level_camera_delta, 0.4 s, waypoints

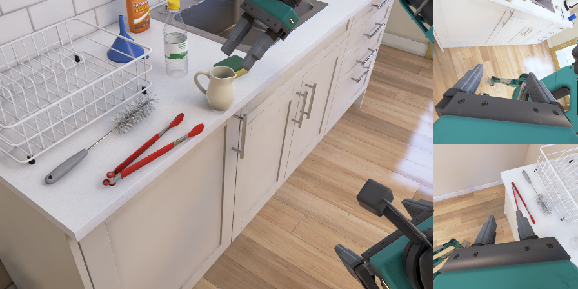R 48 385 707, -59 72 -37, -66 -16 73, 44. L 214 416 315, -1 66 75, 82 -42 38, 94. Camera 1539, 1 65 76, 100 -2 0

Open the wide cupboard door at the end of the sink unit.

R471592499475488498500 L500500500
